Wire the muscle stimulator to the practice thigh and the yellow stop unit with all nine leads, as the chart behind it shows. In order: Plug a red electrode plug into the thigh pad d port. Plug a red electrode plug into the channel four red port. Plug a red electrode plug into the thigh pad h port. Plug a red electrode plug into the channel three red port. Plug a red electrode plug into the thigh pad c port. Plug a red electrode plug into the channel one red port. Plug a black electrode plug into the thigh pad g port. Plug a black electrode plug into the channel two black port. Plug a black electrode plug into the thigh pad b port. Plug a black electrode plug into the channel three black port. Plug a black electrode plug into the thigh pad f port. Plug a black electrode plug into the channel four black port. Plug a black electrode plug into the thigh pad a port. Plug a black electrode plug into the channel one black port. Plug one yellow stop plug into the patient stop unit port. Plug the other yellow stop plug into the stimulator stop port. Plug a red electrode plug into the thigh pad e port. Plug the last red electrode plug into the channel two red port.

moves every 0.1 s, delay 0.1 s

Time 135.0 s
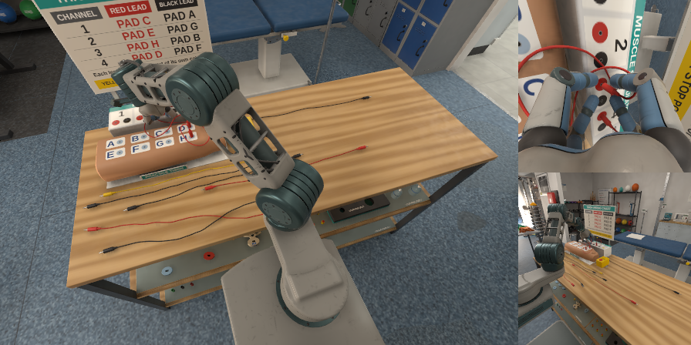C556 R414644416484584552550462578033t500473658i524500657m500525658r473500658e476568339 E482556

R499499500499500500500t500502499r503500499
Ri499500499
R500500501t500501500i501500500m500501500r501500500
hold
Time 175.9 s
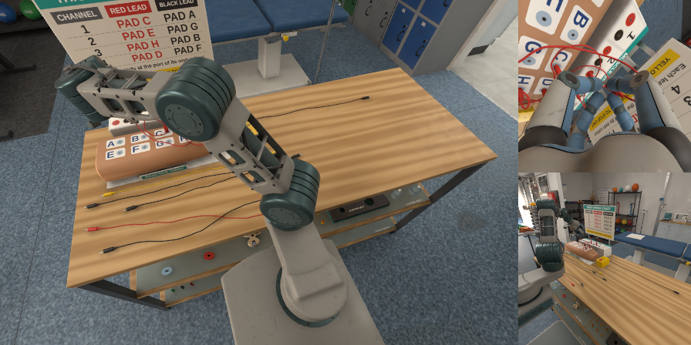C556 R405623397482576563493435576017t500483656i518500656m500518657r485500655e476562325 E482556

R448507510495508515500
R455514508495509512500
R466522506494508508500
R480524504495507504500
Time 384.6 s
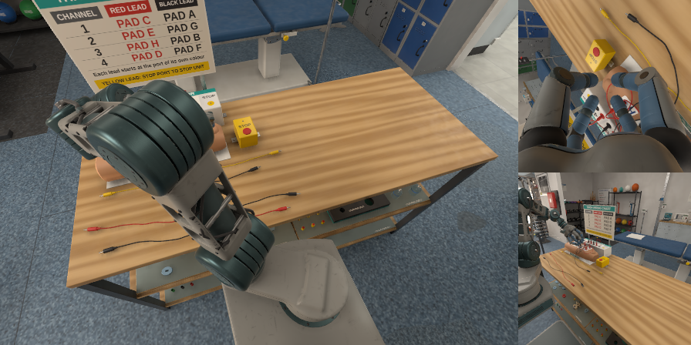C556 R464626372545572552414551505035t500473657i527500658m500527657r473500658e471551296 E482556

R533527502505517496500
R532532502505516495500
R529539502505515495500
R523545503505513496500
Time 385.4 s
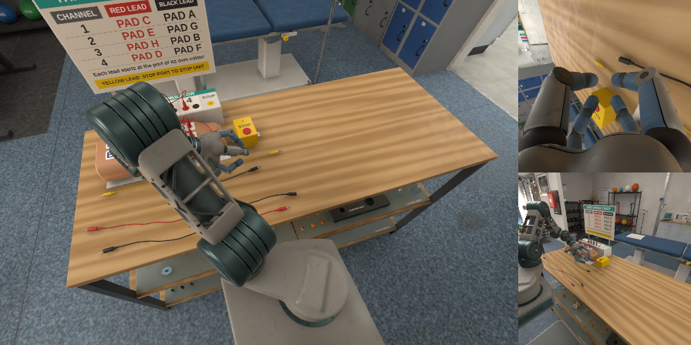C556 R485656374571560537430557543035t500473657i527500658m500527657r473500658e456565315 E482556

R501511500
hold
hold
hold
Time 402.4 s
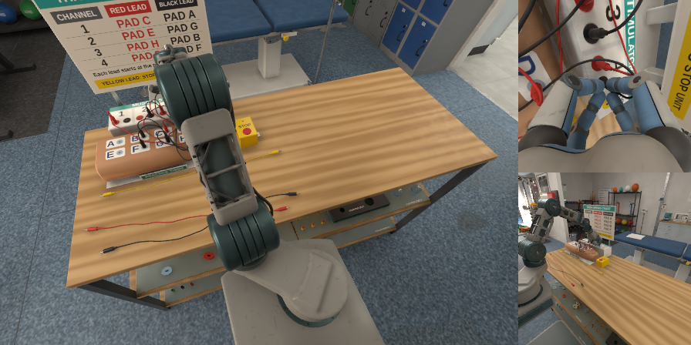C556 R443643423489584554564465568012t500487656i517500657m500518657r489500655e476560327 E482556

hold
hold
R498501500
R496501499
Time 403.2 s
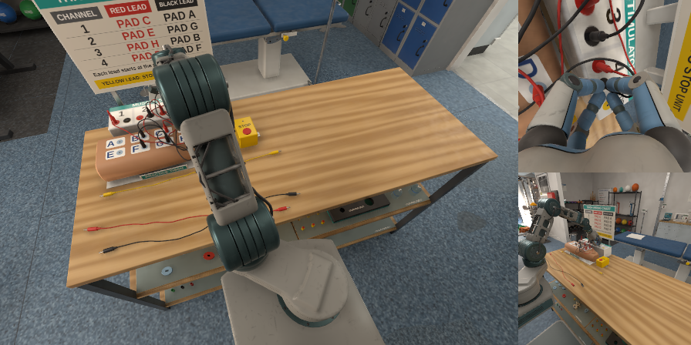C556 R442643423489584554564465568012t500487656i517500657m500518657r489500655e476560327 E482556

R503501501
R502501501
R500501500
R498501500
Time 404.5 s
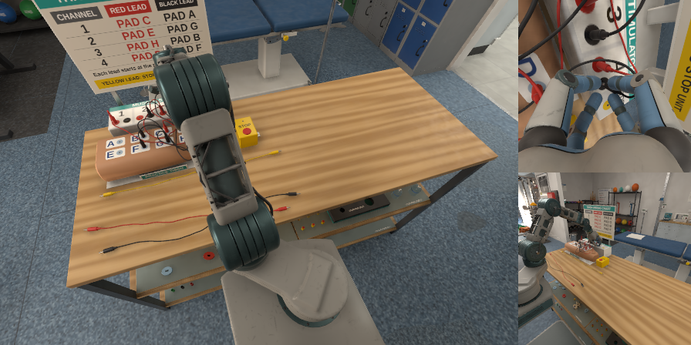C556 R443644423489584553564465568025t500478657i521500657m500522657r479500657e476560327 E482556

Ri503500500m500502500
R500499500i501500500
R500499501
R499500502500500499500
R499500504499500497500m500500501
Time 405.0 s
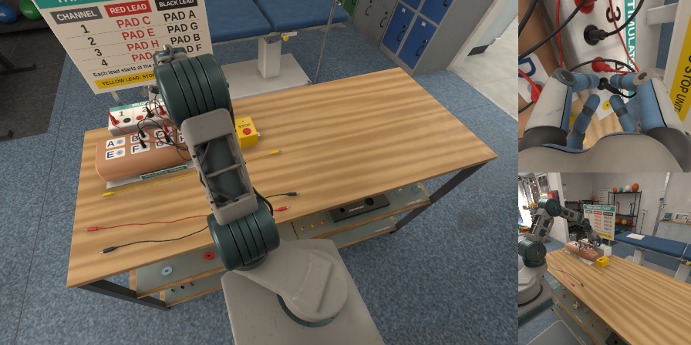C556 R443644423489584554564465568030t500476658i525500657m500525657r476500657e476560328 E482556

R499500506499500496500
R499500505499500497500
R500500503
hold
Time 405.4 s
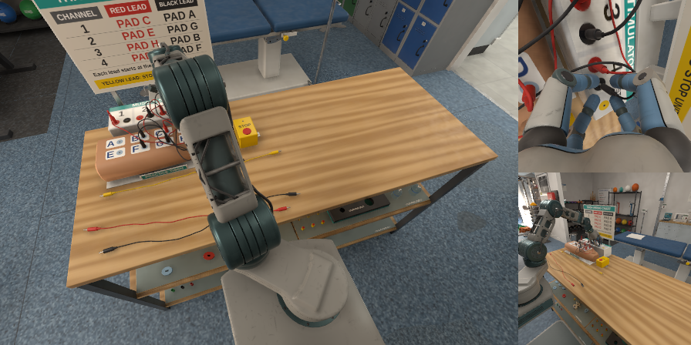C556 R442644425493585552562463569031t500476658i524500657m500525658r476500657e474562330 E482556

R500500500
hold
Rt500509500i492500500m500491500r508500500
Rt500503499i496500499m500495498r504500499
Rt500502500i499500500m500497500r501500500
Rt500505500i495500500m500494500r505500500
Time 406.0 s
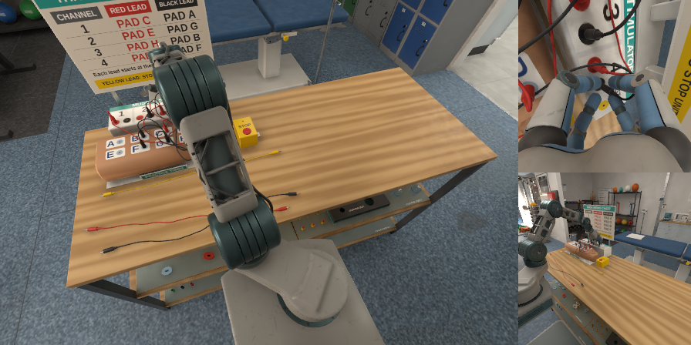C556 R442644425493585552562463569020t500481658i520500657m500520658r480500657e474562330 E482556

Rt500504500i496500500m500496500r504500500
Rt500505500i495500500m500494500r505500500
Rt500503499i495500498m500494498r504500499
Rt500509495i485500492m500484492r513500493
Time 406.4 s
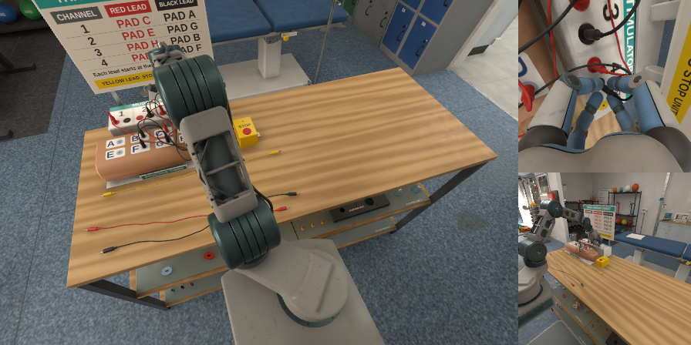C556 R442644425493585552562463569015t500484657i519500658m500518658r484500657e474562330 E482556

Rt500515492i475500486m500474485r522500487
Rt500513493i476500486m500475485
hold
Rt500505497i483500491m500482490r509500495
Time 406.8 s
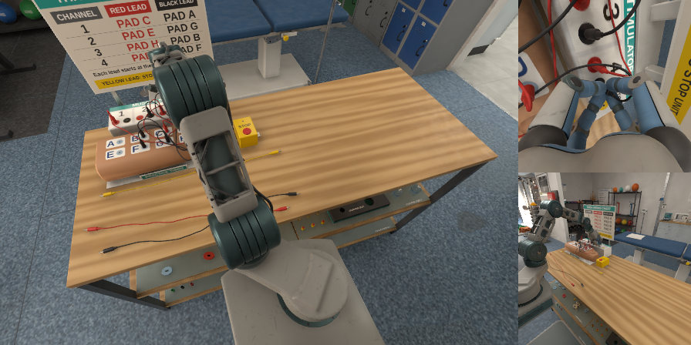C556 R442644425493585552562463569006t500491654i516500657m500516658r491500654e474562330 E482556

R500501500
Ri484500492m500483491
R500502500i483500491m500482490
Rt500507497i481500490m500480489r511500494
R500503501t500508496i478500488m500477487r513500492
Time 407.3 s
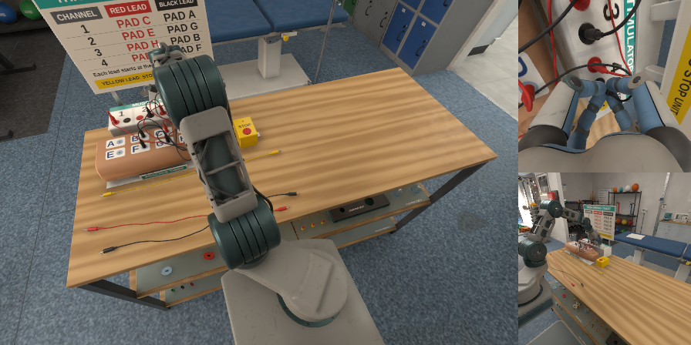C556 R442644425493585552562463569006t500491654i517500657m500516658r491500654e474562330 E482556

R500504502t500509495i477500487m500476486r515500491
R500506502i478500488m500477487r514500492
R500506502t500508495i479500488m500478487r513500492
R500506501
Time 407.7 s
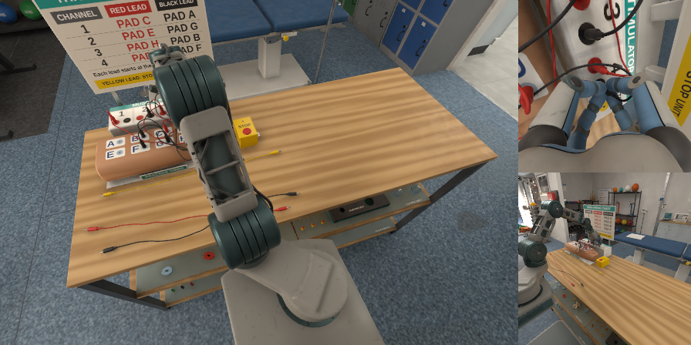C556 R442645426493585552562463569006t500491654i516500657m500516658r491500654e474563331 E482556

R500508502
R500509501i478500488m500477487
R500510501t500509495i477500487m500476486r514500491
R500510501r515500491
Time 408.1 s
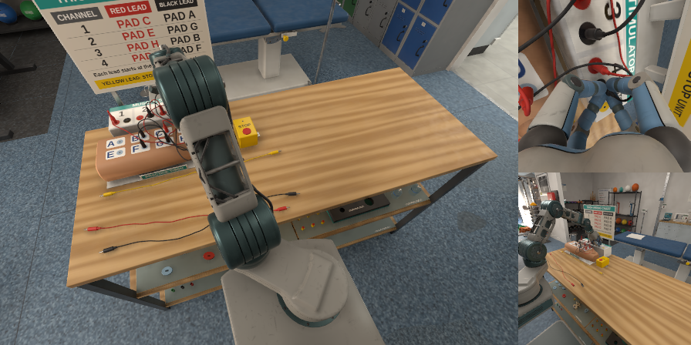C556 R442645426493584553563463568006t500491654i516500657m500516658r492500654e474563331 E482556

R500510501
hold
hold
R500503502
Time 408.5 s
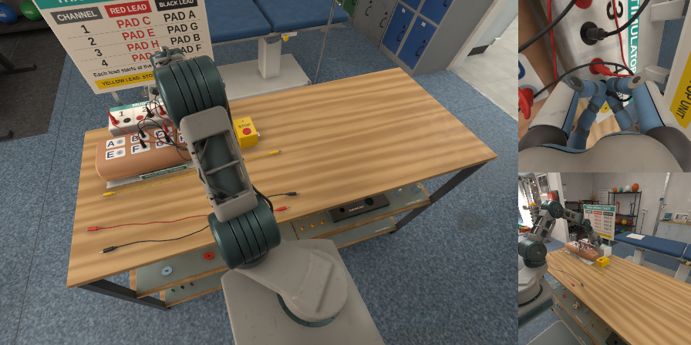C556 R442646426493585553563463569006t500491654i516500657m500516658r492500654e474563331 E482556

R500500502
R500499502
R500498501
hold
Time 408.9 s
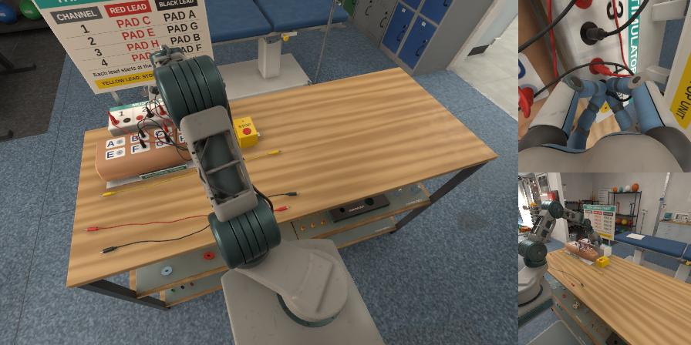C556 R443646426493585552562463569006t500491654i516500657m500516658r491500654e474563331 E482556

hold
Rt500507496i480500489m500479488r512500493
R500499502t500498500i491500495m500491494r501500498
Rt500487502i504500499m500505498r488500502
R500500501t500484503i509500500m500510500r484500503
Rt500486503i510500501m500510501r483500504
Ri510500501m500507501r491500502
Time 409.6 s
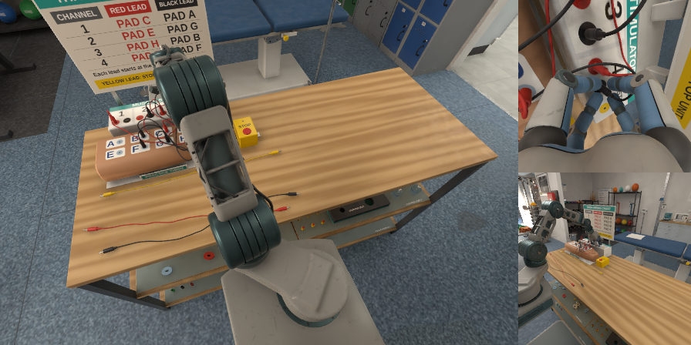C556 R443646426493585552562463569024t500479656i521500656m500522657r480500656e474563331 E482556

Ri507500501m500502500
Rt500496501i505500501r497500501
Rt500496502r496500502
R500501499
R500499498t500497501i501500500m500499500r498500501
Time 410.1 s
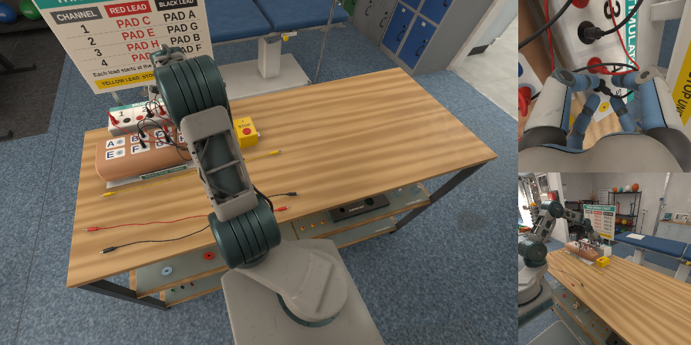C556 R443645426493585553563463569031t500476657i528500657m500526657r476500656e474563331 E482556

R500498497t500499500i499500500m500498500r501500500
R500497497t500501500i498500500
hold
Rt500501500m500501500r499500500
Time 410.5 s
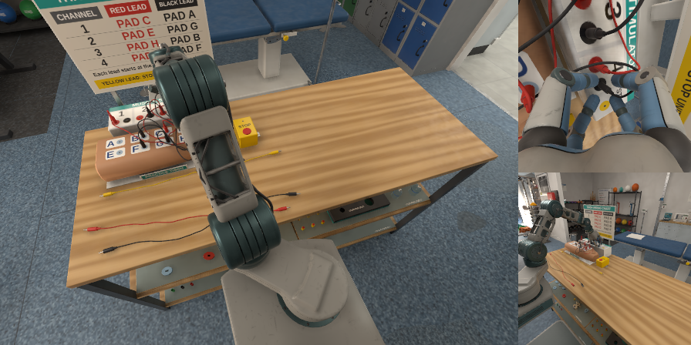C556 R443644425493585552562463569030t500475657i526500657m500524657r476500657e474562330 E482556

Rt500499500i499500500
Rt500499500
R500490498t500498500i502500500m500503500r498500500
R501474494m500502500
R500460488500499500500i503500501
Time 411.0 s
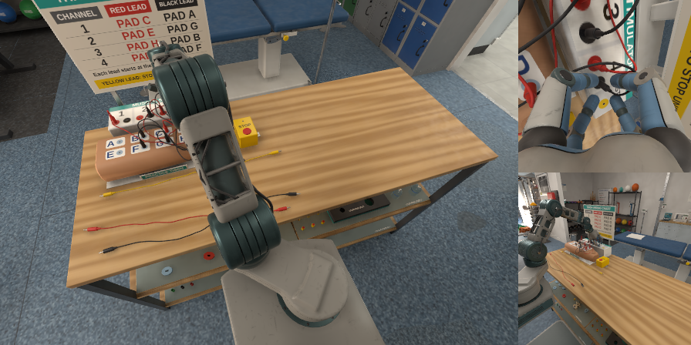C556 R443641424493585552562463569033t500474657i526500657m500526657r474500657e475561329 E482556

R499454482500497500500i501500500e505486475
R496456475500493500500
R492462466500488501500
R489472462500485501500
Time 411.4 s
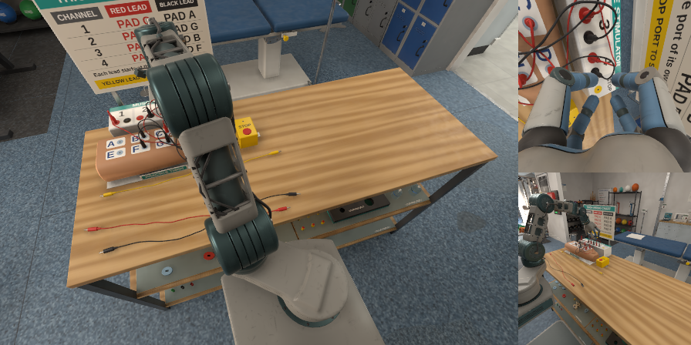C556 R441621413486584552555463575035t500473657i527500657m500527657r473500657e479553315 E482556

R487481460500483501500
R486489459501482502500
R486495460502481502500
R486499460502481502500
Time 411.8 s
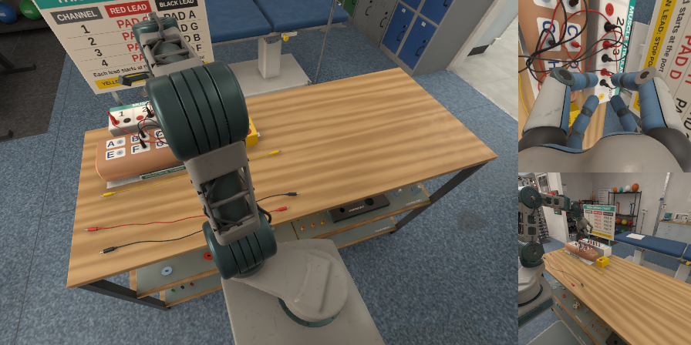C556 R434615396471583549535462586035t500473657i527500657m500527657r473500657e485548301 E482556

R485502460502481502500
R485504460502482502500
R485505459501482502500
R485506459500481502500
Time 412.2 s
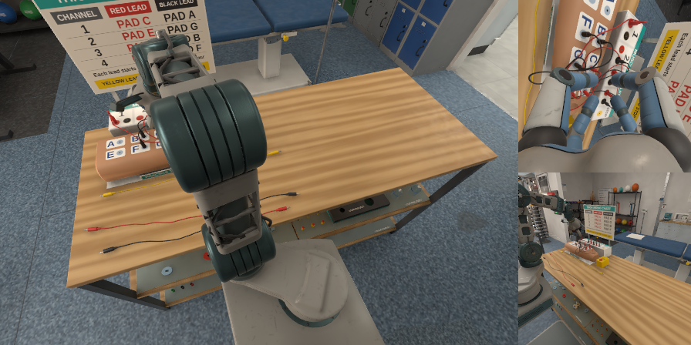C556 R428616380458580543514459590035t500473657i527500657m500527657r473500657e488547293 E482556

R485507459500481502500
R485509459500481502500
R483511460501481502500
R481512462500481502500
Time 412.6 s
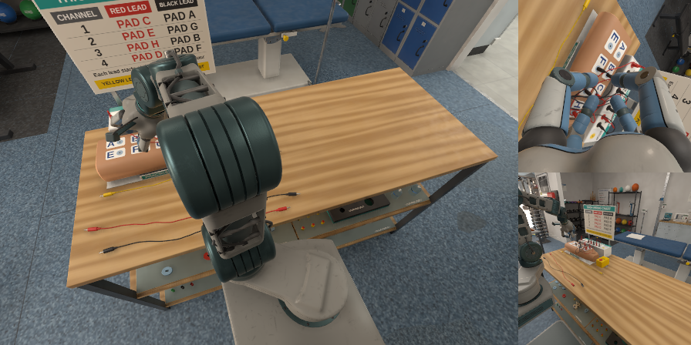C556 R421619362446578530490458590035t500473657i527500657m500527657r473500657e492546285 E482556

R478512464500482503500
R477514465500482504500
R477515464500481504500
R479516463500482505500
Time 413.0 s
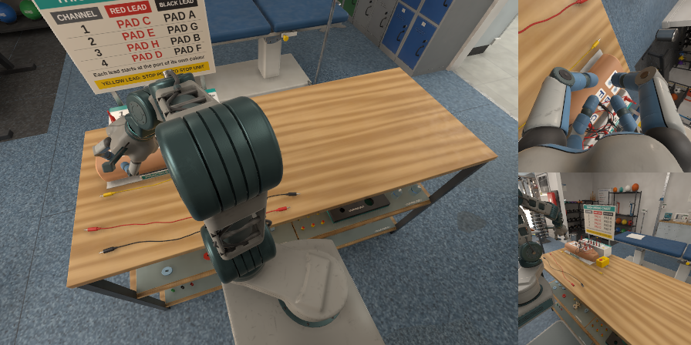C556 R411625346436575515468456584035t500473657i527500657m500527657r473500657e492546285 E482556

R480518463500482506500
R481521463500482506500
R482525463501483507500
R484530463501483507500
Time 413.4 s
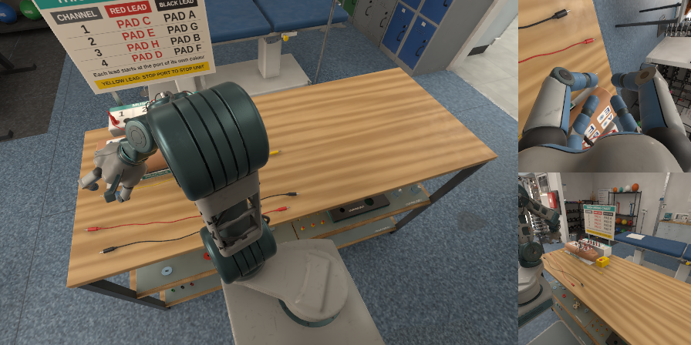C556 R402633329428570497451452572035t500473657i527500657m500527657r473500657e488547291 E482556

R487535465501483507500
R492541471501485507500e471515540
R500546477500488506500
R505544482500491504500
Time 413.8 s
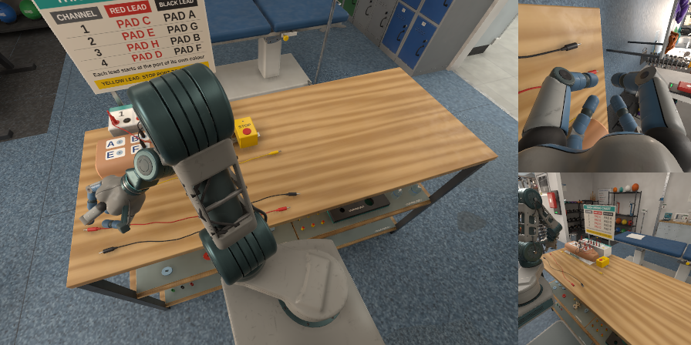C556 R397651314424562480440445558035t500473657i527500657m500527657r473500657e476553310 E482556

R507538489500494502500
R506526494499497501500
R504512497
R502503499500499500500
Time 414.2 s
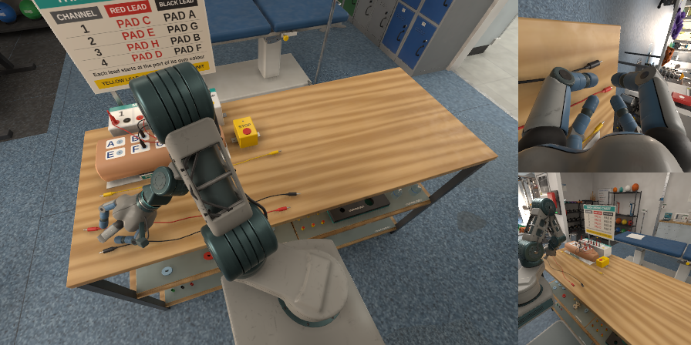C556 R399663310424560475438444554035t500473657i527500657m500527657r473500657e470560322 E482556

hold
hold
R493502490500500499500
R486505479500499499500
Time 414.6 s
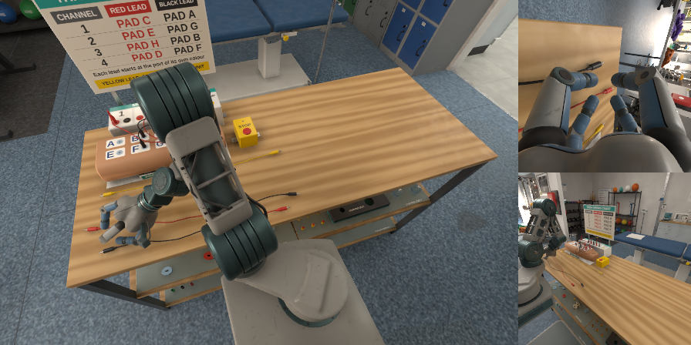C556 R399663310424560475438444554035t500473657i527500657m500527657r473500657e469560322 E482556

R486508477
R491511486501499500500
R496511494
R498510497
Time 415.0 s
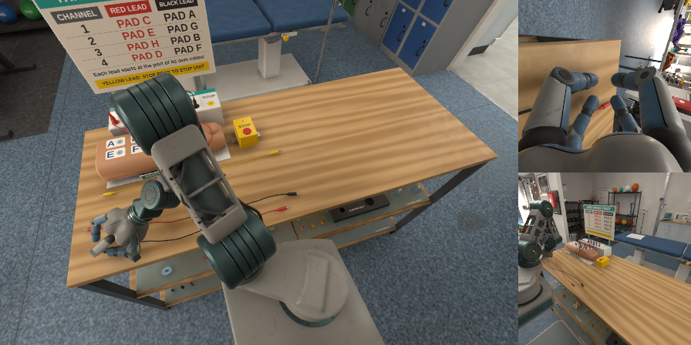C556 R394667302425561474436444552035t500473657i527500657m500527657r473500657e463563318 E482556

R500508499
R501506500
R501505500
R500507501t500504500i496500500m500495500r504500500
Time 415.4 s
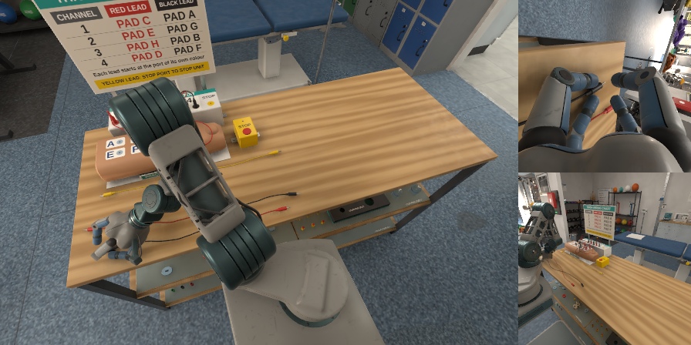C556 R394670301425560474436443552033t500475657i527500657m500527657r474500657e460566320 E482556

R500509501t500503501r503500501
R500509501t500502501i496500500r502500501
R499508500t500501502i496500500m500495500r496500502
R499507500500500499500i496500500
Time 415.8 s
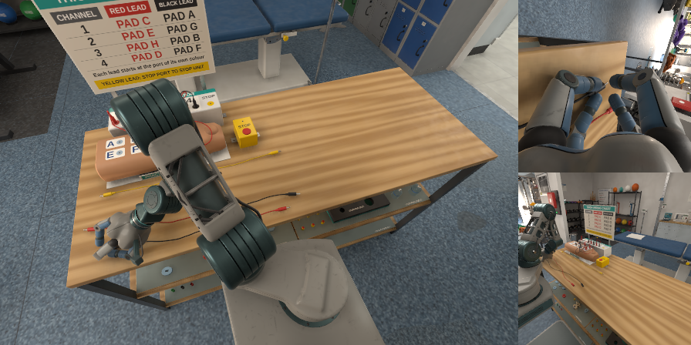C556 R394671302425560474437443552021t500482656i523500657m500522657r482500655e459567322 E482556

Ri496500500r494500502
Rt500499500i497500499m500497499r499500501
Rt500500499i496500498m500496498r502500500
hold
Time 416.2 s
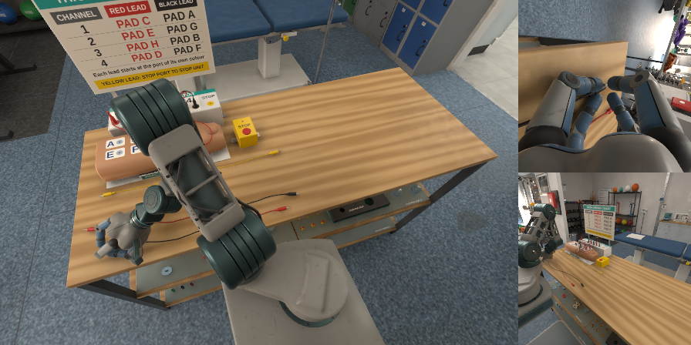C556 R394671302425560474436443552016t500483656i519500656m500518657r482500655e459567321 E482556

hold
Rm500499499
hold
R500502500i499500499m500499499
R500499500
R500494499
